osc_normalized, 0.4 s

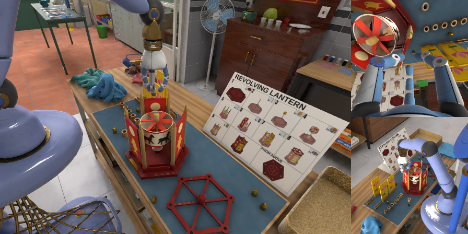R 497 -74 1050, -1 -2 -100, 65 76 -2, 26, tips 0 -21 147, 18 10 147, -18 10 146. Base. Camera 187 -594 1396, 49 61 -62, 80 -60 4

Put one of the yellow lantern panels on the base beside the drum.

[0.142, 0.169, 0.008, 0.005, -0.011, -0.449, 0.64, 0.000, 0.000, 0.000, 0.000, 0.000, 0.000, 0.000, 0.000, 0.000, 0.000, 0.000, 0.000]
